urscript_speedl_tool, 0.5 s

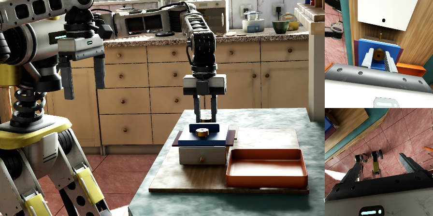R -191 226 1225, 0 100 0, -47 0 -88, 110. L 98 369 1433, 0 100 0, 98 0 -22, 31. Base. Camera 469, -1 22 97, 100 6 0

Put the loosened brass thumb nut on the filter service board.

speedl(in_tool([0.000, 0.000, 0.000, 0.00, 0.00, 0.00]), a=5) # right
rq_move(0) # right
speedl(in_tool([0.001, 0.002, 0.000, 0.00, -0.02, -2.09]), a=5) # left
rq_move(254) # left
set_base([0.000, 0.000, 0.000])
